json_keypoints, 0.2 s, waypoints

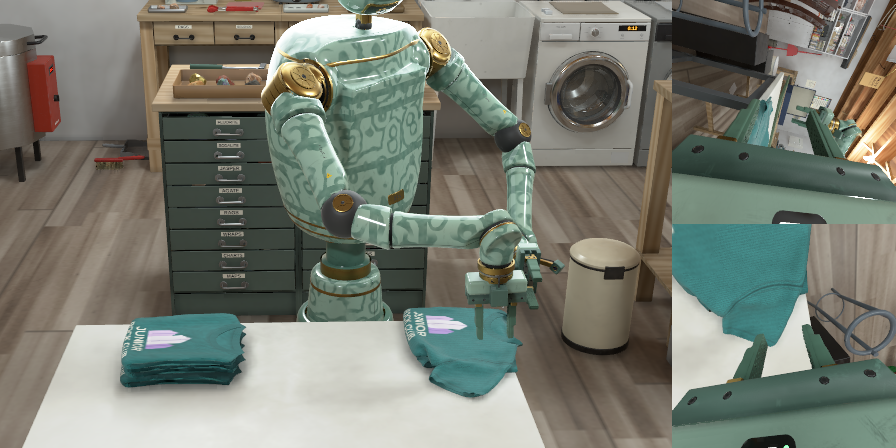R 548 -214 891, 3 4 -100, 76 64 5, 48. L 475 86 841, 65 -75 -12, 8 -9 99, 63. Base. Camera 1360 -1685 1803, -59 71 -38, 77 64 1
{"right": {"points": [543.8, -218.8, 1011.3, 522.0, -235.3, 889.7, 573.6, -191.8, 893.3]}, "left": {"points": [397.4, 176.1, 854.7, 478.1, 81.9, 881.5, 471.8, 89.4, 799.5]}, "base": [0.0, 0.0, 0.000]}

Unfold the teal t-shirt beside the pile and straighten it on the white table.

{"right": {"points": [543.8, -218.9, 1011.2, 522.0, -235.4, 889.6, 573.6, -191.9, 893.2]}, "left": {"points": [393.6, 170.6, 842.2, 474.0, 76.7, 868.0, 468.5, 83.4, 789.9]}, "base": [0.1, -0.1, 0.000]}
